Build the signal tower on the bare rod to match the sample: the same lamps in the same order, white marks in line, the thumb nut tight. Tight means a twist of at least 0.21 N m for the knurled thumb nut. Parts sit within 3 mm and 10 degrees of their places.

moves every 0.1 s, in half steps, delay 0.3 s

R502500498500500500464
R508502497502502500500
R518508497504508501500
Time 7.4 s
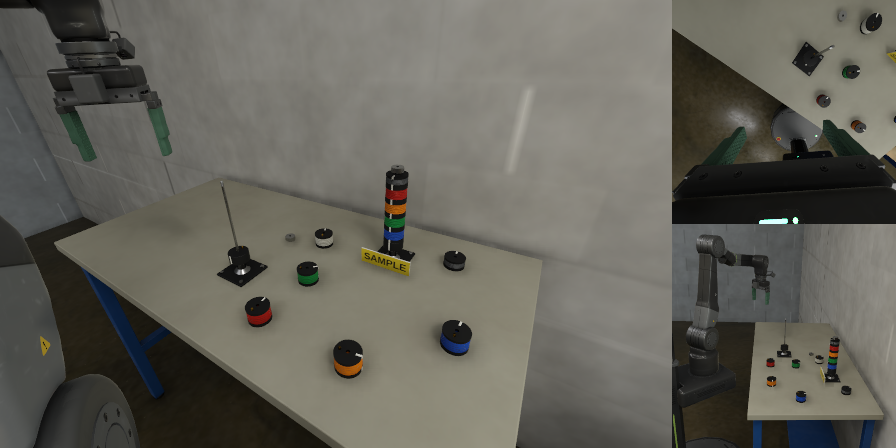C529 R410535375500600500599500512110e436451289

R533518493506516501500
R549526491508522501500
R565532489510526499500
R577538487512532498500
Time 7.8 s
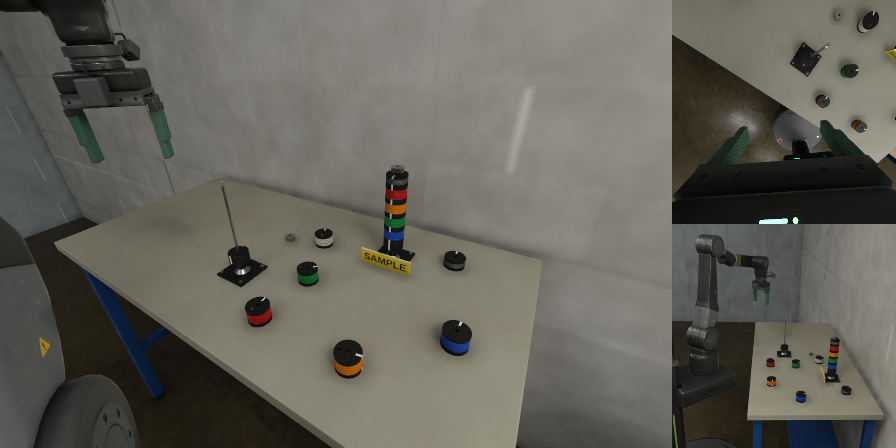C529 R413537374500600502600500508092e437450288

R581542486514536498500
R583542486514536498500
R583542486512534496500
R583544486511534494500
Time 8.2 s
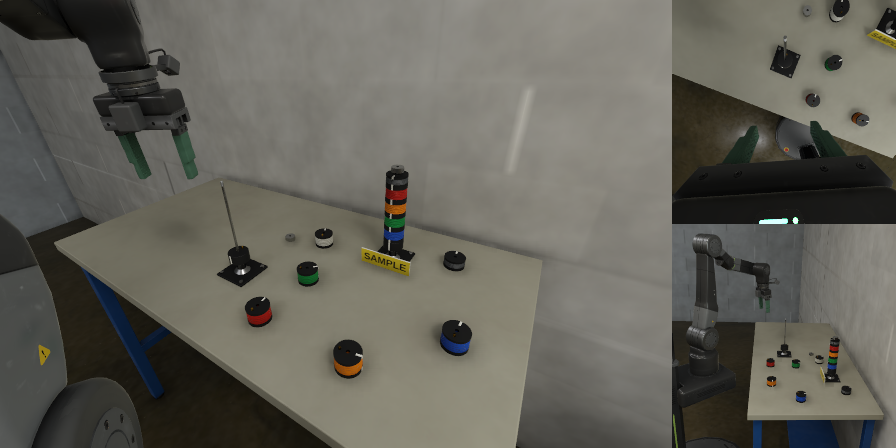C529 R427544372501600510599500486074e441449283

R583544486513536494500
R583542486513536494500
R583542484511536492500
R585542484511536490500
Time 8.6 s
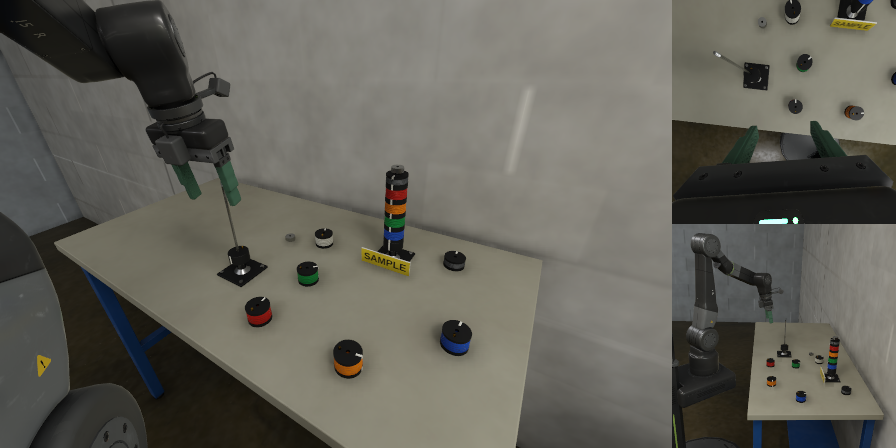C529 R446554369507598518592500460074e443449280

R585542486511536490500
R585544486509536491500
R585544484508534489500
R585542484508534489500
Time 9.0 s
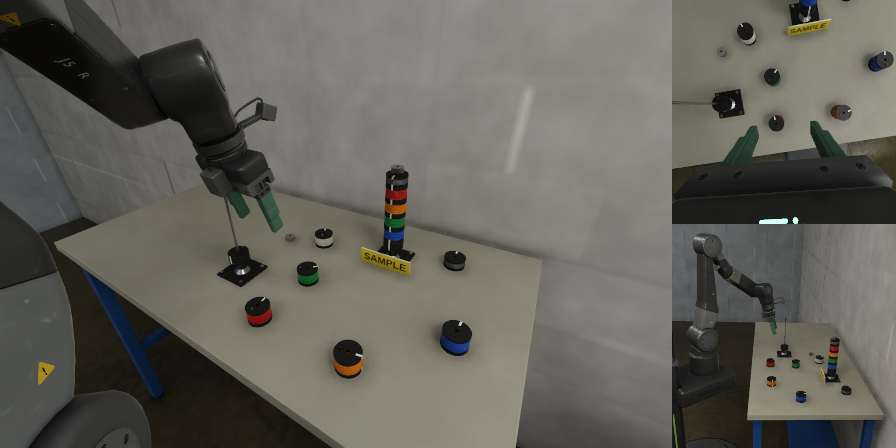C529 R464564366518596523577500437074e445449282

R584542482508536489500
R585542484508536487500
R585542484506536487500
R584542482506536487500
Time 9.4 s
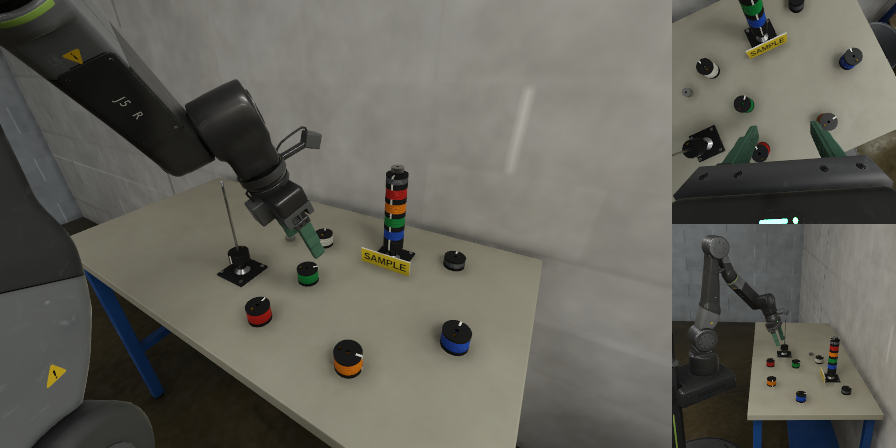C529 R483573363530593522558500418074e447450290

R586542481504536485500
R584542482504536485500
R584542482504536485500
R584542480502534486500
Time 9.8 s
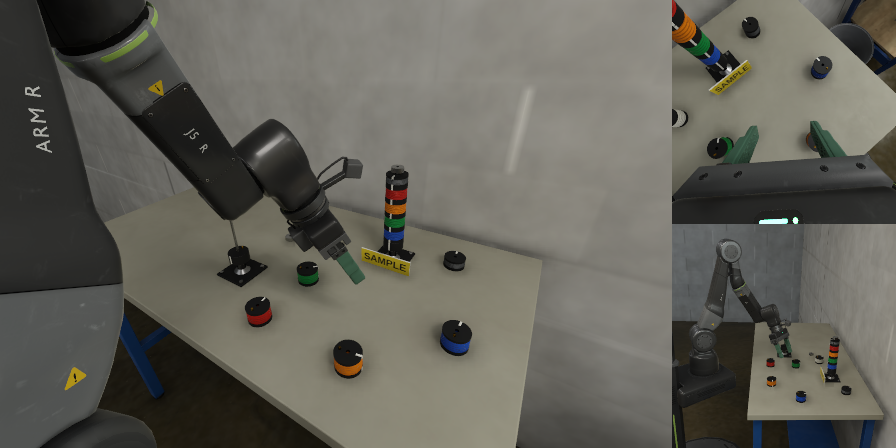C529 R501583358544589516533500406074e454454303

R584540480502534486500
R584540478502536486500
R576538479500534486500
R566532482498528488500
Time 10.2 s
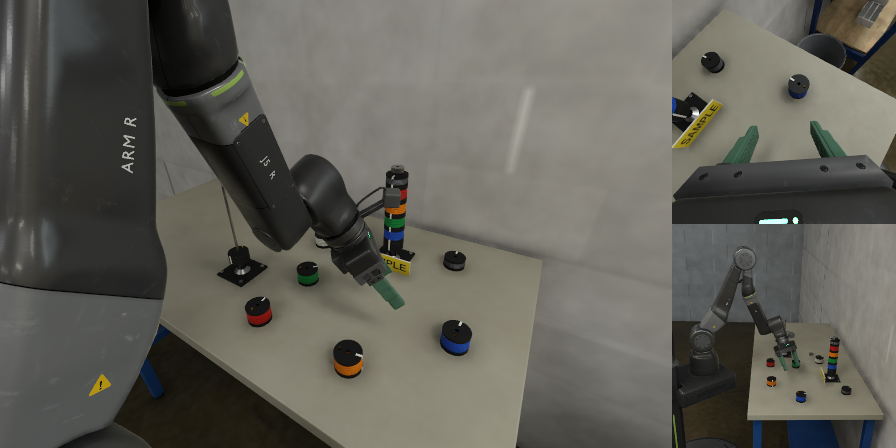C529 R520593354555583504507500400074e467461316

R551524487499522490500
R535516489499516494500
R519508491499510496500
hold
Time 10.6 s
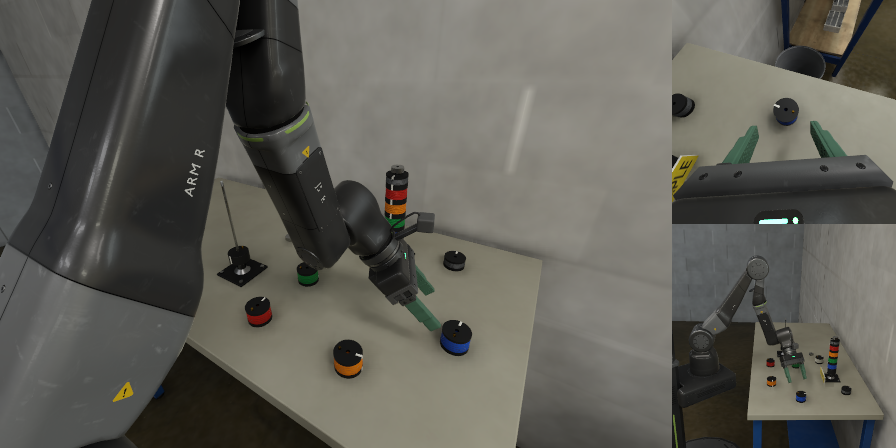C529 R536601350561578490483500401074e479471326

hold
R498498500
hold
R500502498
R504510497
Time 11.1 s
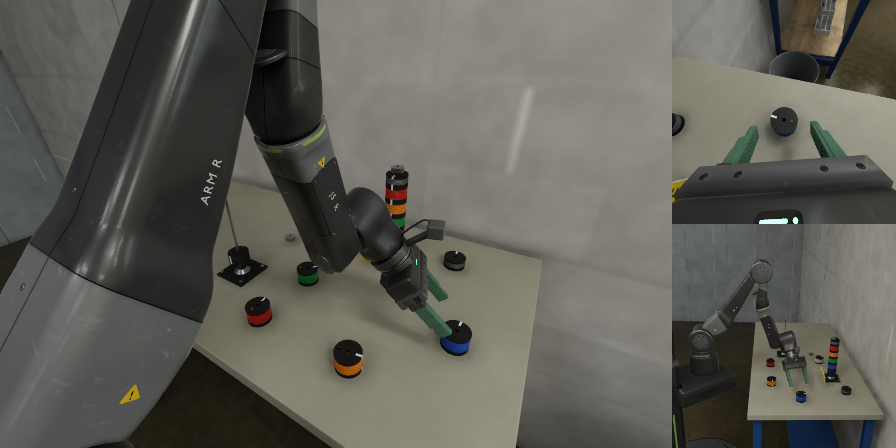C529 R540603349563577485477500403074e483474329

R507518495
R515528494
R519536493
R521540493
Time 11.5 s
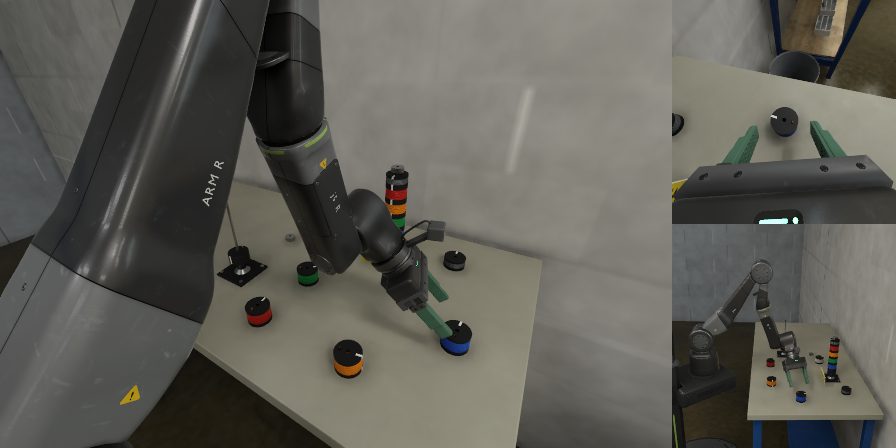C529 R540603349563577485477500403074e484475329

R521538493
R516530496
R510522497
R504510497
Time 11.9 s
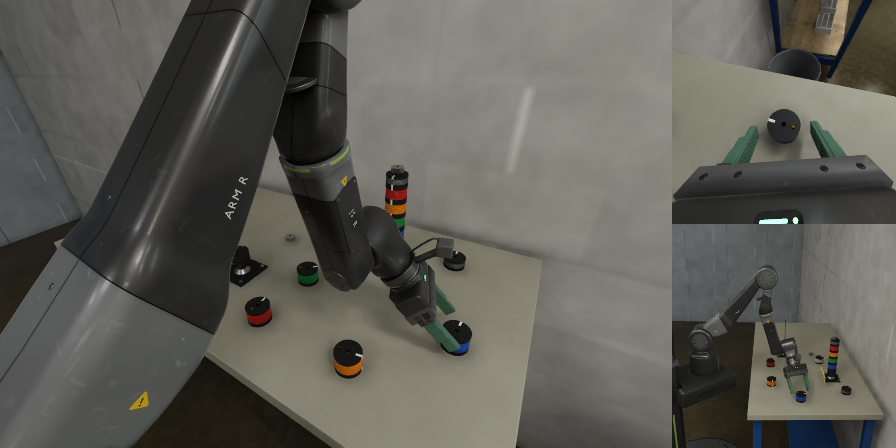C529 R545611348563577485477500403074e491481332

hold
hold
R498498498500500500460
R500498498500500500460
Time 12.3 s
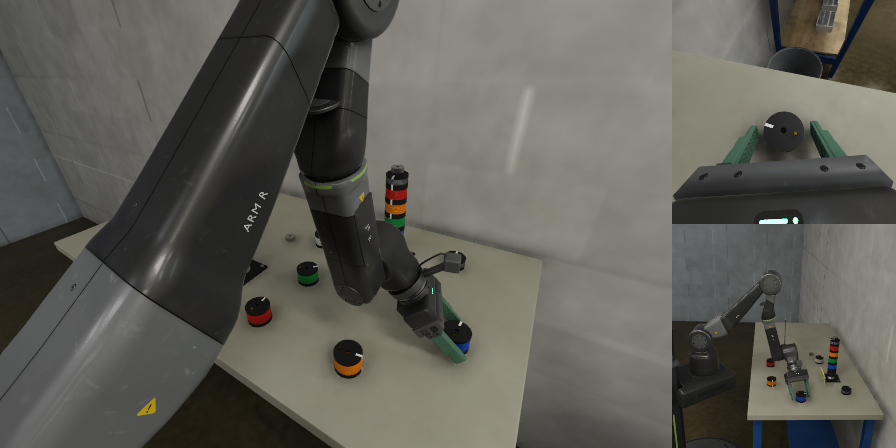C529 R547617348563577485477500403074e496485334

R500498498500500500460
R498498498500500500460
R498498498500500500490
R498498498500500500490
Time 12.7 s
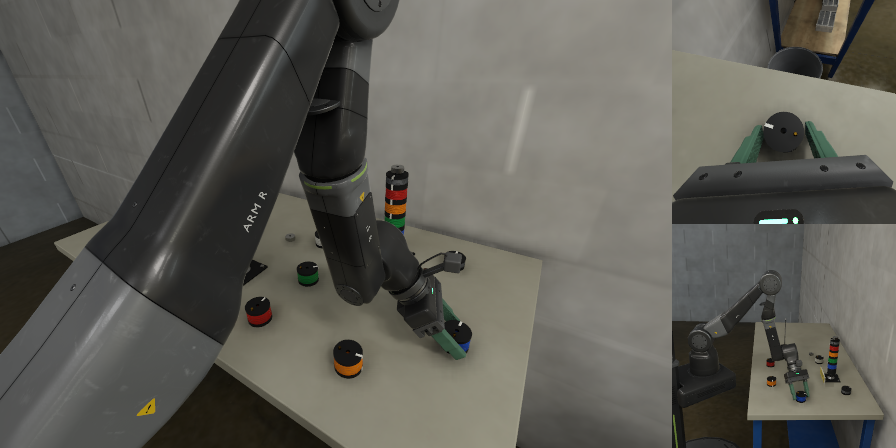C529 R547617348563577485477500403060e496485334

R500498498502500500490
hold
hold
R498498498
hold
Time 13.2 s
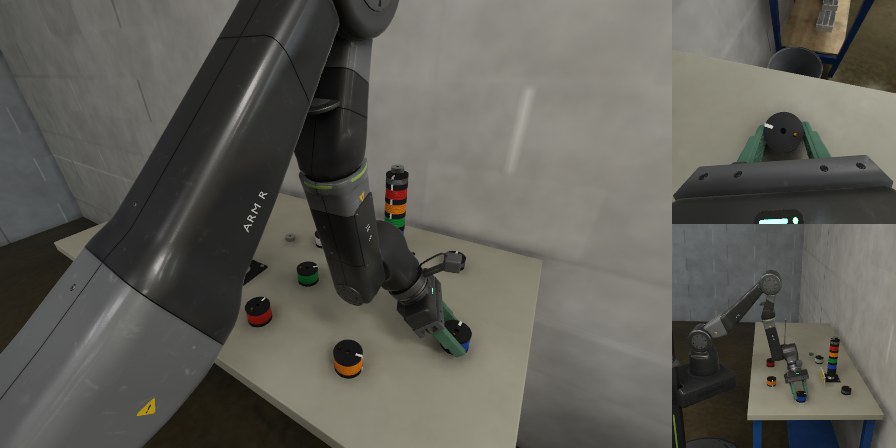C529 R547617348562577485477500403049e496485334

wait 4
R498496498
hold
hold
R498496498
R498482498
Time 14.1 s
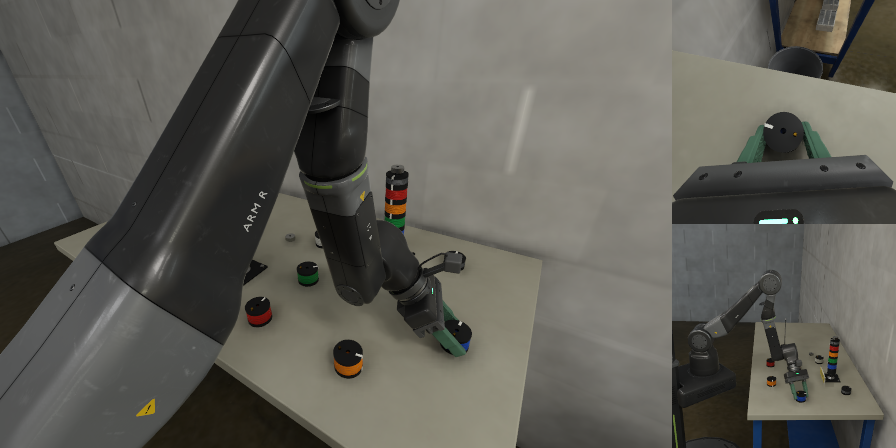C529 R547617347562577486477500403049e496485333

R496464499500498500500
R488446504500492500500
R478430513500484498500
R467420521500474498500
R457416526500466500500
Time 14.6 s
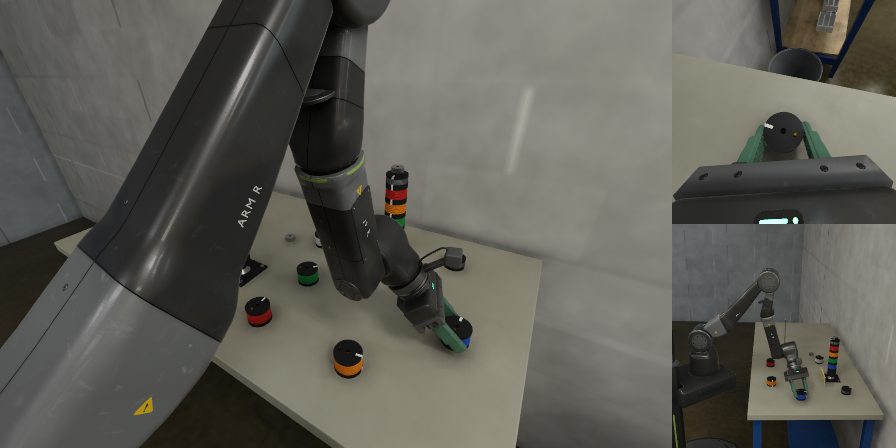C529 R547613348562577486478500402049e493482331

R454414529500462500500
R452414529500462500500
R452416529500464500500
R452416529500464500500
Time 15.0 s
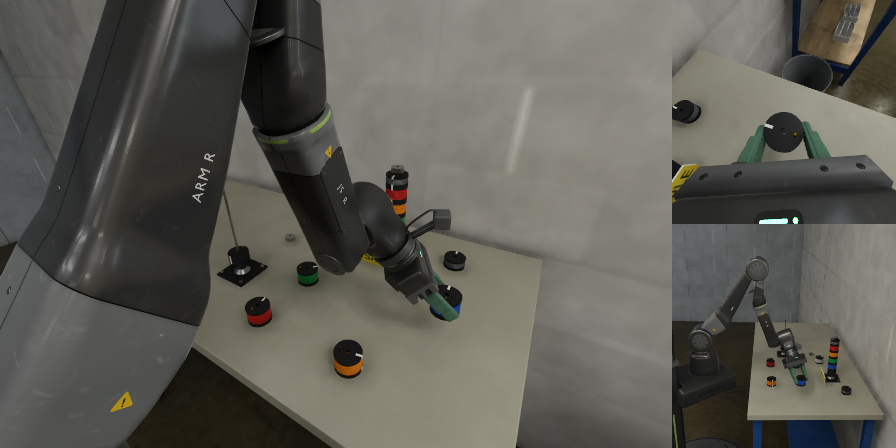C529 R540596352564576498497500400049e482469321

R452414531500462500500
R452414529500462500500
R452414529500462500500
R450414529500462500500
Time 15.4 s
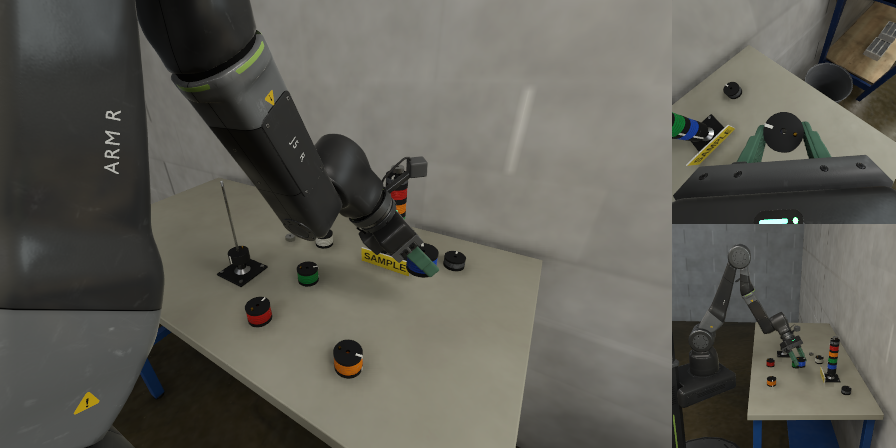C529 R530578359562576516525500403049e468457306

R450416529500462500500
R450416529500462500500
R450416529500464500500
R447416528498462500500
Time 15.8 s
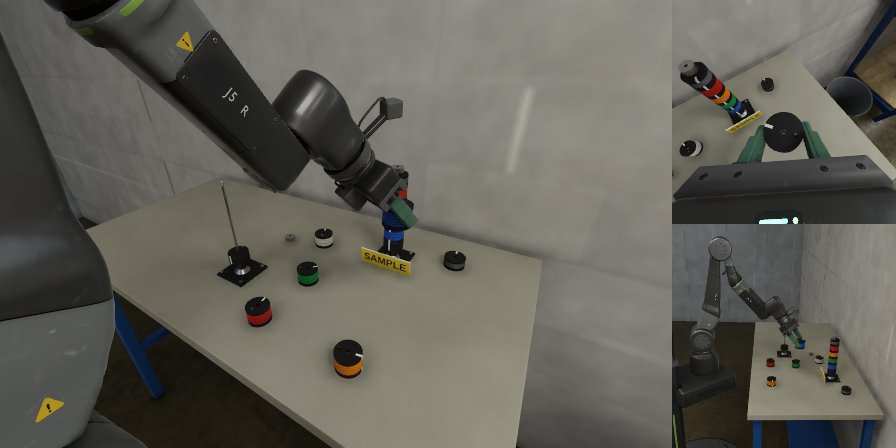C529 R519559365555577534552500414049e456451289

R447416528498462500500
R448416530500462500500
R449416528500462500500
R449416528500462500500
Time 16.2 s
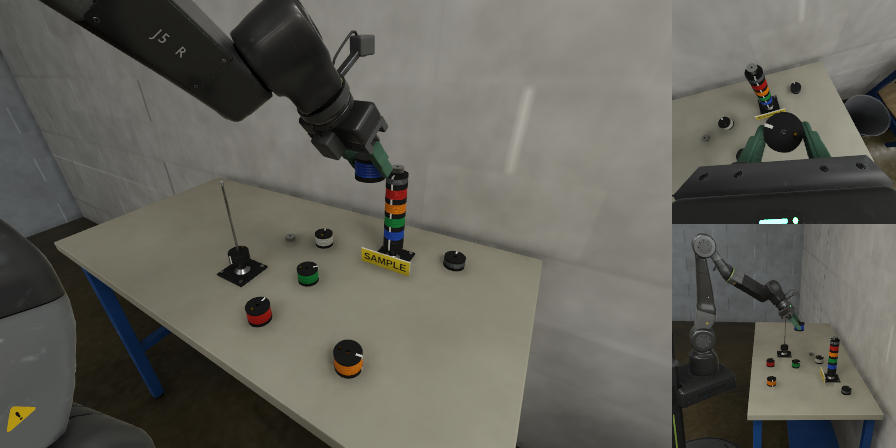C529 R508540372543577548574500433049e448448274

R447416528500462500500
R443420528498462500500
R441426529498462500500
R442432531500462500500
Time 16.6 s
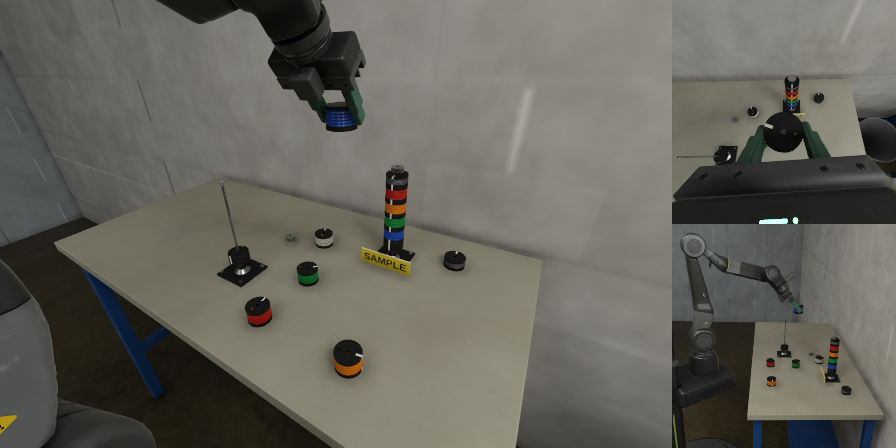C529 R497522378528576558590500456049e445448264

R438438533500462500500
R434444534500462500500
R430452534500462500500
R426460535500462502500
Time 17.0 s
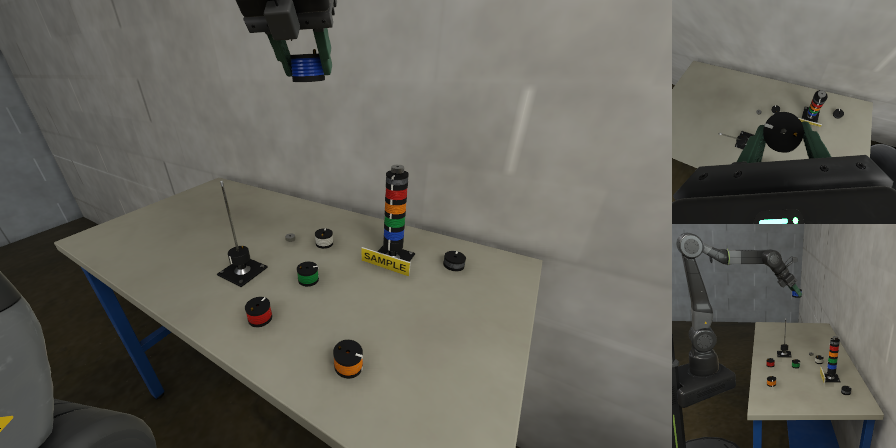C529 R486507384513577563598500480049e445448262

R423470537500462502500
R419478540500462500500
R415490543500462500500
R415502541500462500500
